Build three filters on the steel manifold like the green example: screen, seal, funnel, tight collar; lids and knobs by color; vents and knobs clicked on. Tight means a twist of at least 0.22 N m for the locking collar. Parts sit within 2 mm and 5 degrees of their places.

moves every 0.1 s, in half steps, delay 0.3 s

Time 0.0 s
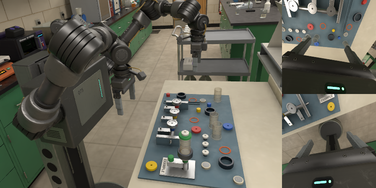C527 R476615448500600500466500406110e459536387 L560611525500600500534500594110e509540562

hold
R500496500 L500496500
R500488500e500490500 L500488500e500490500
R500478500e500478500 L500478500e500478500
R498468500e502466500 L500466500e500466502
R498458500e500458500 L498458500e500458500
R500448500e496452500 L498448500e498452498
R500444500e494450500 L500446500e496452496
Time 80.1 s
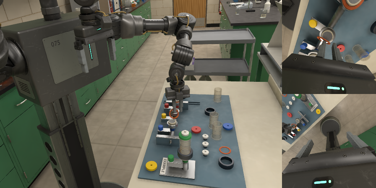C527 R461564428500600500438500421110e426485375 L532659500500600500599500511021e548565553

hold
hold
L500500502
L500500504
L498500506
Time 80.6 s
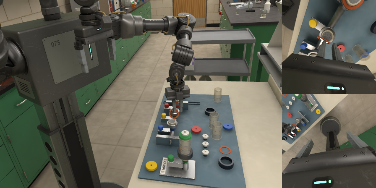C527 R461564428500600500438500421110e426485375 L532659500500600500599500512021e548565553

hold
L498500504
L500500504
L500500506
hold
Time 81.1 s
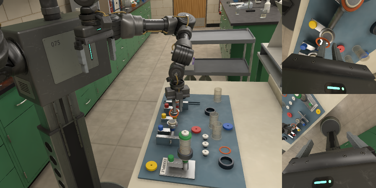C527 R461564428500600500438500421110e426485375 L532659501500600500599500512021e548565553

L498498504
L498498504
hold
hold
hold
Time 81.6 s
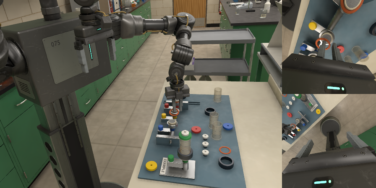C527 R461564428500600500438500421110e426485375 L532659502500600500599500512021e548564555

hold
hold
L500500504
L500502506
L500502508
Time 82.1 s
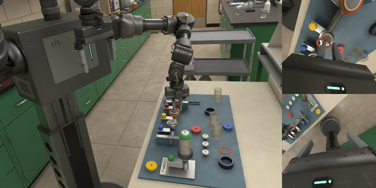C527 R461564428500600500438500421110e426485375 L532659502500600500599500512021e547564555

L500500508
L502498508
L502500508
L502500508
L500500508
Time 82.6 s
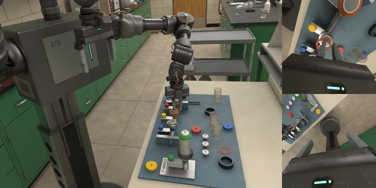C527 R461564428500600500438500421110e426485375 L532659504500600500599500512021e547564557

L500500508
L500500508
L500500508
L500500506
L500500506
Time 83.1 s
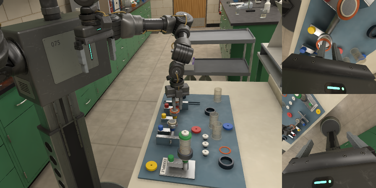C527 R461564428500600500438500421110e426485375 L532659506500600500599500512021e546564559

hold
L500498504
L502498504
hold
L500500500
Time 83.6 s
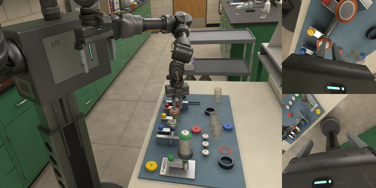C527 R461564428500600500438500421110e426485375 L532659508500600500599500512021e545564561

hold
hold
L502488496e504486494
L510478490
L529476465
L549484443
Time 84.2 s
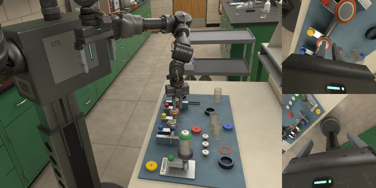C527 R461564428500600500438500421110e426485375 L532659508500600500599500512021e545564561

L563494425
L568502421
L570504419
L570502421e516498422
L568502421e514496418
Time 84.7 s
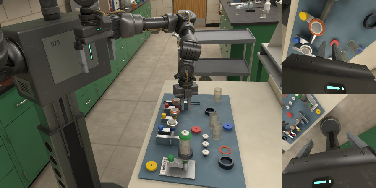C527 R461564428500600500438500421110e426485375 L543655496500600500599500511021e549561552

L568504421e510500416
L570506419e506504412
L570506419e502504406
L568514421
L566524423
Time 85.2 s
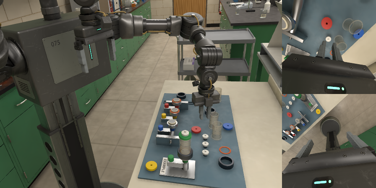C527 R461564428500600500438500421110e426485375 L561656475499600500599501512021e553561531

L557542435
L547558445
L531564465
L518560482
L508546496
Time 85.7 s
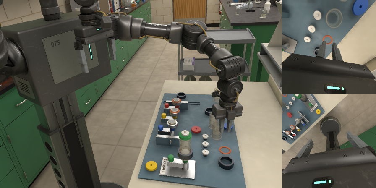C527 R461564428500600500438500421110e426485375 L578663456499600500599501512021e551565505

L502530500
hold
L500506500
hold
L500500500
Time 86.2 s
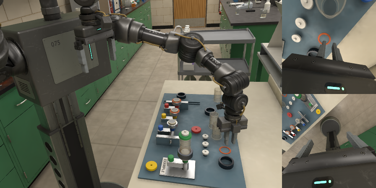C527 R461564428500600500438500421110e426485375 L582674452500600500599500511021e546575492

hold
hold
hold
L500512500
L500524500
L500534500
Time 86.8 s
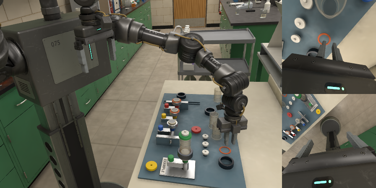C527 R461564428500600500438500421110e426485375 L582674452500600500599500511021e545576492

L500534498
L500530500
L500518498
hold
L500502500
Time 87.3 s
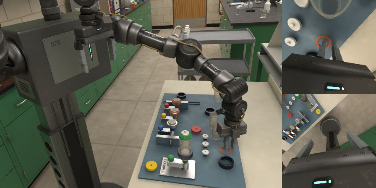C527 R461564428500600500438500421110e426485375 L582681452500600500599500512021e543580489

hold
hold
L500502500500500500479
hold
hold
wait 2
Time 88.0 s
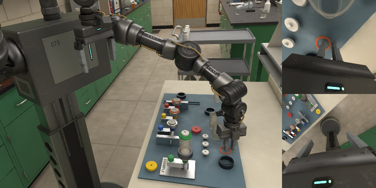C527 R461564428500600500438500421110e426485375 L582683452500600500599500512021e541582487

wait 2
L500500500
L498488500
L494474504
L476456514
L454442525e544446583
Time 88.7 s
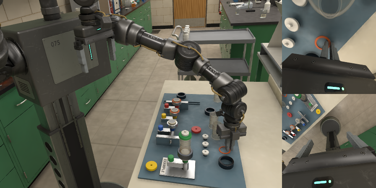C527 R461564428500600500438500421110e426485375 L582683452500600500599500512007e541582487

L437438535
L425444542
L419452544
L415456544
L413460546
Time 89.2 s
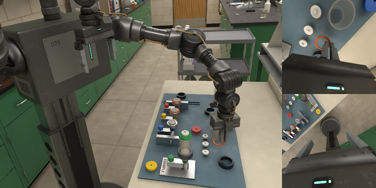C527 R461564428500600500438500421110e426485375 L574672456501600500599499512007e550572504

L415460546e505478554
L415460546e503476544
L415462546e503466532
L415466546e502466524
L419472544e502462512
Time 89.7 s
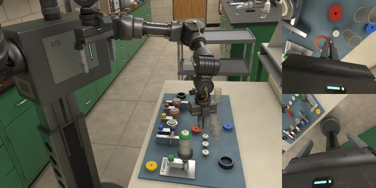C527 R461564428500600500438500421110e426485375 L553660467501600499599499511007e553566523

L429486537e502474506
L445498531
L466512519
L484516508
L494512502
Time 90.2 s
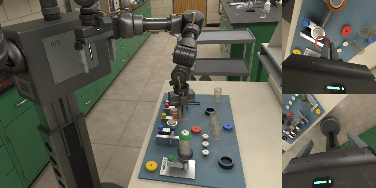C527 R461564428500600500438500421110e426485375 L532652478501600499599499511007e553558529

hold
hold
hold
hold
hold
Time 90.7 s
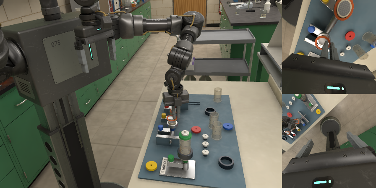C527 R462564428500600500438500421110e426485375 L527655481500600500599500512007e553560529

L502512500
L502522500
L500520500
L500512500
hold
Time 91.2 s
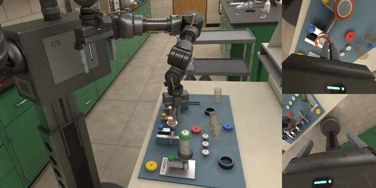C527 R461564428500600500438500421110e426485375 L527656481500600500599500512007e553560529

hold
hold
L500500500500500500514
hold
hold
hold
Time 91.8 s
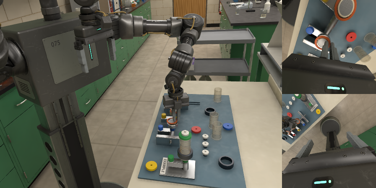C527 R461564428500600500438500421110e426485375 L527659481500600500599500512007e553563529

hold
hold
L504488498500500500537
L512478498
L540480495
L568488493
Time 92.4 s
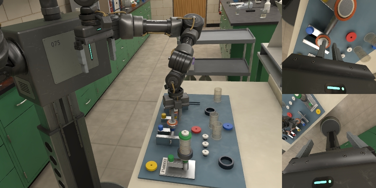C527 R461564428500600500438500421110e426485375 L528659481500600500599500512021e553563529

L588498488
L594506486e500492502
L596510488e502490490
L598510486e502496484
L594508486
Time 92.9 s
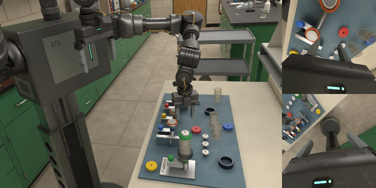C527 R461564428500600500438500421110e426485375 L540655479500600500599500511058e553559532

L586506488
L576508492
L562506493
L542504495
L524502496
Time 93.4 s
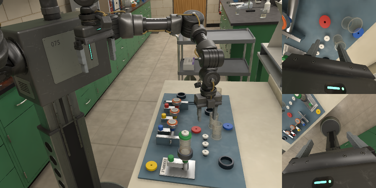C527 R461564428500600500438500421110e426485375 L564658476499600500599501511058e553559528

L510500498
hold
hold
hold
L500518500
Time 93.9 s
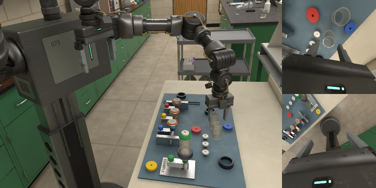C527 R461564428500600500438500421110e426485375 L574659475500600500599500511058e553560524

L500538498
L498554500
L500558500
L500546500
L500528498
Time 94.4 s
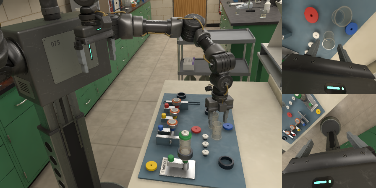C527 R461564428500600500438500421110e426485375 L574664475500600500599500511058e553562523

L500512500
hold
hold
hold
L500500500500500500474
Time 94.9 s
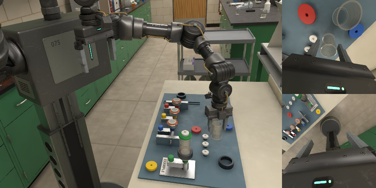C527 R461564428500600500438500421110e426485375 L574672475500600500599500511058e552568520

hold
hold
L500500500500498500500
hold
L498496500500500500500
L498486500e502484502
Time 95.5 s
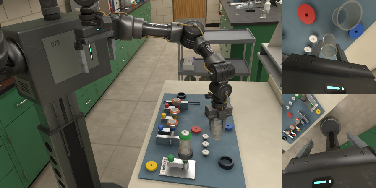C527 R461564428500600500438500421110e426485375 L574672475500600500599500512043e552569520

L496470500
L480448502
L460430505
L438428507
L420436510
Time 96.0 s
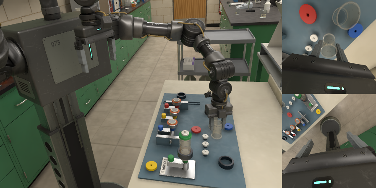C527 R462564428500600500438500421110e426485375 L574670475500600500599500512043e553566521

L408448510e501470528
L402456510e500474518
L400464510
L398464510
Re500500500 L400468512e502474490
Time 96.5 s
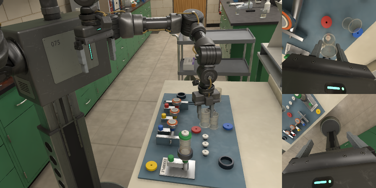C527 R461564428500600500438500421110e426485375 L558653477501600499599499512043e553557531

L406470512e502464478
L416476510e501472472
L432486507
L456500505
L476508502
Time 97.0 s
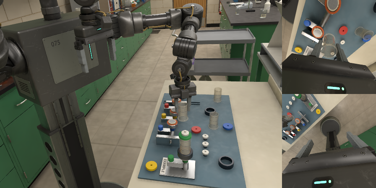C527 R461564428500600500438500421110e426485375 L533644479501600499599499512043e553550530

L492508500
L498504500
hold
hold
hold
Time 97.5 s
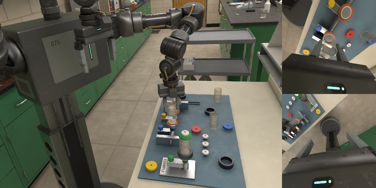C527 R461564428500600500438500421110e426485375 L522644480500600500599500512043e554550526

L500506500
L500514500
L500520500
L500520500
L500514500
L500510500
